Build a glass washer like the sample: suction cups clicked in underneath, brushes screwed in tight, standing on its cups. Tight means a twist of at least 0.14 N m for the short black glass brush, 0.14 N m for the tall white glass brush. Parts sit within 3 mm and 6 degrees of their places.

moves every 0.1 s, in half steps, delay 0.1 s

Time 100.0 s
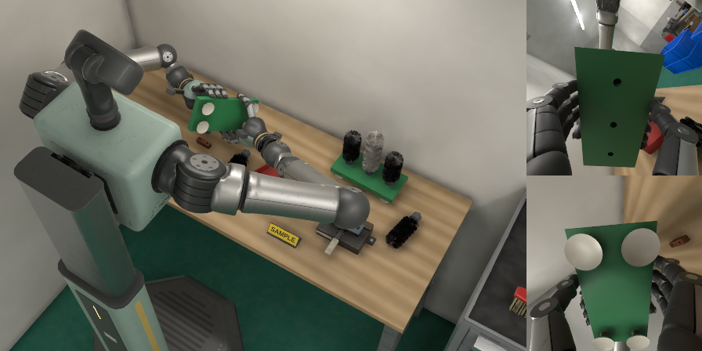C554 R466876575447521582468585458102t500440645i523560646m500560646r477560646e537824457 L449869570552478417467584457097t500560645i523445647m500445647r477445646e348850594

R505494488t500492500i500505501m500505501r500505501
R512492480t500491499i500509500m500509500r500509500 L497498500
R524488467499500498500t500490500i500512500m500512500r500511500 L489502512503502500500
R538484455496498495500t500494500i500507500m500507500r500507500 L480506527508502501500
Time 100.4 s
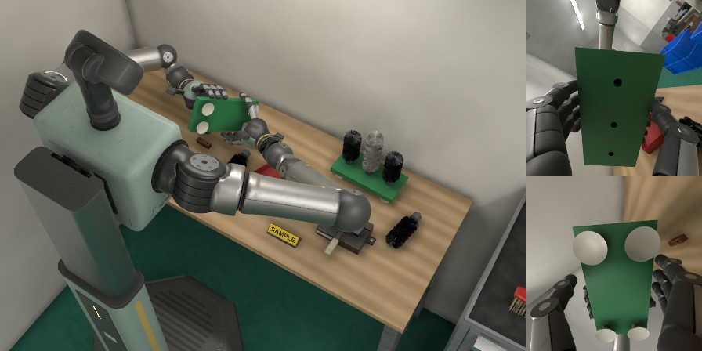C554 R469875572447521582468585458117t500433645i523568647m500568647r477568647e537823454 L449869571552478417467584457097t500560645i523445647m500445647r477445646e348850594

R556480446489496481500i500501500m500501500r500501500 L477510535524506501500
R574480439482492466500i500496500m500496500r500497500 L475512536540512501500e523402553
R583484437478488458500i500497500 L477510538548514502500
R585490437477488457500 L474512535549516503500
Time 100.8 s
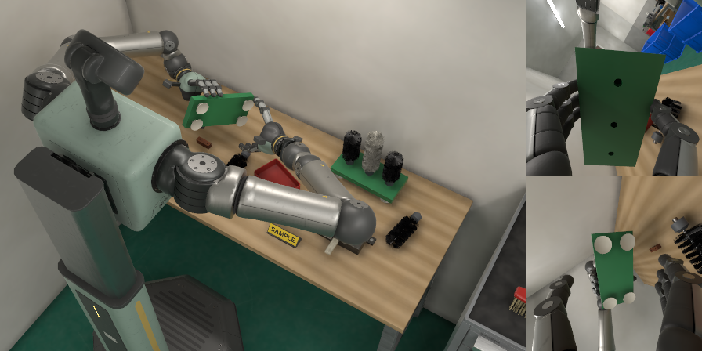C554 R482871560449538578485585449124t500428645i523570647m500570647r477571647e537812439 L444873578547497412464590478097t500561645i523445647m500445647r477446646e351837602

R585496440477488457500 L477514532548516502500
R586502441477488457500 L479514531547516500500
R588508443476488455500 L479516531548518502500
R586512444477490457500 L477516529548518502500
